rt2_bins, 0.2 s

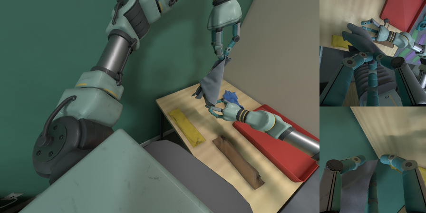R 574 74 116, 24 85 -47, -90 1 -44, 35, tips 0 -25 147, 22 13 147, -22 13 147. L 552 129 405, 5 -37 -93, 52 -78 34, 1, tips 0 8 148, 5 -4 148, -8 -5 149. Base. Camera 86 50 591, 49 41 -77, 64 -77 0

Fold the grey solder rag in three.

0 128 128 128 128 128 128 207 128 131 128 126 127 128 130 127 128 128 128 128 128 128 128 248 128 128 128 128 128 128 128 128 128 128 128 128
